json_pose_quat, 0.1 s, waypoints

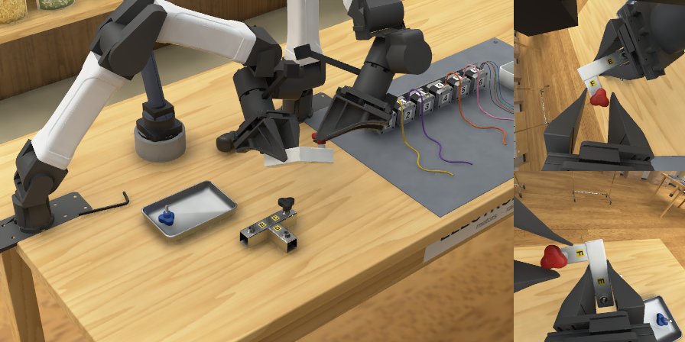R 324 62 145, 84 -31 -45, -14 -92 36, 25. L 334 117 169, 23 -69 -69, -59 46 -66, 40. Camera 1216 -700 986, -63 49 -60, 60 80 2
{"right": {"position": [0.324, 0.062, 0.145], "rotation": [0.196, 0.852, 0.030, 0.484], "gripper": 0.025}, "left": {"position": [0.334, 0.117, 0.169], "rotation": [0.021, 0.336, -0.854, 0.396], "gripper": 0.040}}

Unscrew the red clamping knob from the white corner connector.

{"right": {"rotation": [0.193, 0.852, 0.029, 0.486], "gripper": 0.015}, "left": {"position": [0.334, 0.118, 0.168], "rotation": [-0.037, 0.074, -0.965, 0.247]}}
